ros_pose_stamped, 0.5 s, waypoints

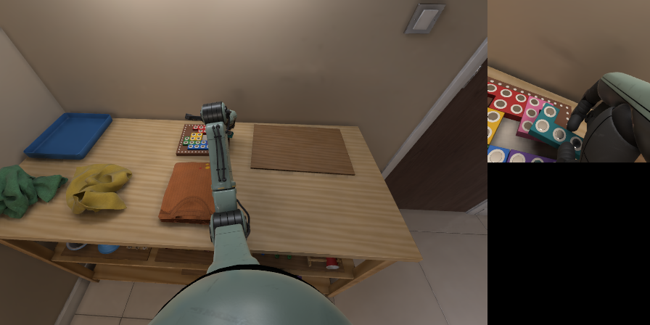R 792 153 57, 15 10 -98, 97 -20 13, 9, tips 22 36 129, 24 74 131, 8 54 75, -13 51 67. Base. Camera 108 6 644, 66 5 -75, 8 -100 0
pose: {position: {x: 0.7919, y: 0.1532, z: 0.0574}, orientation: {x: 0.770, y: 0.631, z: 0.092, w: 0.007}}
gripper: {position: 0.0090}
thumb: {thumb_x: 0.0225, thumb_y: 0.0359, thumb_z: 0.1291}
index: {index_x: 0.0242, index_y: 0.0740, index_z: 0.1313}
middle: {middle_x: 0.0083, middle_y: 0.0540, middle_z: 0.0754}
ring: {ring_x: -0.0134, ring_y: 0.0512, ring_z: 0.0672}
base: {forward: 0.0000, left: 0.0000, turn_left: 0.000}

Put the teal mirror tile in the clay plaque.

pose: {position: {x: 0.7907, y: 0.1914, z: 0.0497}, orientation: {x: 0.678, y: 0.731, z: 0.050, w: -0.050}}
gripper: {position: 0.0000}
thumb: {thumb_x: 0.0243, thumb_y: 0.0505, thumb_z: 0.1217}
index: {index_x: 0.0260, index_y: 0.0593, index_z: 0.1228}
ring: {ring_x: -0.0133, ring_y: 0.0513, ring_z: 0.0671}
base: {forward: 0.0000, left: 0.0000, turn_left: 0.001}
